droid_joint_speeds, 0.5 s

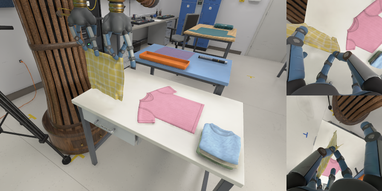R joints 22 70 -106 125 65 -89 14, 408 47 988, 0 0 -100, -4 100 0, 0, tips 0 -7 180, 116 0 177, -1 11 180, -116 0 177. L joints 44 59 -91 111 60 -100 -23, 598 126 988, 0 0 -100, -4 100 0, 0, tips 0 6 179, 116 0 177, 0 -10 180, -116 0 177. Torso joints 478. Base. Camera 1191 -205 1231, -63 53 -57, 61 79 6

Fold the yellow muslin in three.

[0.00, 0.00, 0.00, 0.00, 0.00, 0.00, 0.00, 1.00, 0.000, 0.000, 0.000, 0.000, 0.000, 0.000, 0.000, 0.000, 0.000, 0.000, 0.000, 0.000, 0.00, 0.00, 0.00, 0.00, 0.00, 0.00, 0.00, 1.00, 0.000, 0.000, 0.000, 0.000, 0.000, 0.000, 0.000, 0.000, 0.000, 0.000, 0.000, 0.000, 0.000, 0.000, 0.000, 0.000]
